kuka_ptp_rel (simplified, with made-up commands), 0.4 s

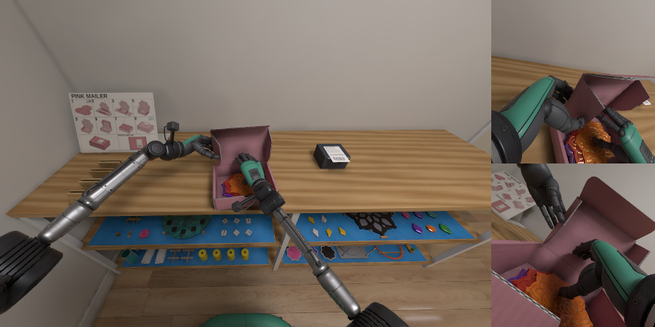R joints 17 6 -30 88 -22 -13 32, 600 18 77, 69 28 -67, 62 27 74, 82, tips 16 2 124, 21 99 126, 4 99 125, -12 99 122, -27 99 105. L joints 45 39 -41 81 87 -35 30, 629 113 158, 6 -84 -54, -100 -5 -3, 46, tips 15 -15 124, 21 -76 125, 4 -75 126, -13 -76 122, -28 -78 109. Torso joints 285. Base. Head 0 37. Camera 120 0 547, 75 0 -67, 0 -100 0

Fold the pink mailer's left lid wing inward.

R: GRIP(95.9)
R: SET_thumb({thumb_x -5.1, thumb_y 0.2, thumb_z 0.5})
L: PTP_REL {A1 0.78, A2 -0.91, A3 -1.68, A4 0.60, A5 -5.55, A6 1.99, A7 6.54}
L: GRIP(38.3)
L: SET_thumb({thumb_x -0.5, thumb_y 2.2, thumb_z 0.0})
L: SET_index({index_x 0.0, index_y 5.3, index_z 0.0})
L: SET_middle({middle_x 0.0, middle_y 6.4, middle_z -0.5})
L: SET_ring({ring_x 0.0, ring_y 6.7, ring_z 0.0})
L: SET_little({little_x -0.1, little_y 5.4, little_z 0.0})
